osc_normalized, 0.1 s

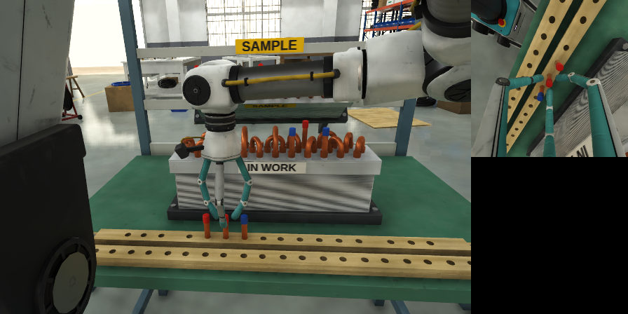R 440 -97 44, 0 0 -100, 100 0 0, 30, tips 0 -21 199, 18 11 199, -19 11 200. Base. Camera -121 -179 405, 93 9 -36, 8 -100 -3

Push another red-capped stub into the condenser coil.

[0.000, 0.000, 0.000, 0.000, 0.000, 0.000, 0.71, 0.000, 0.013, 0.000, -0.017, -0.008, 0.000, 0.017, -0.014, 0.000, 0.000, 0.000, 0.000]
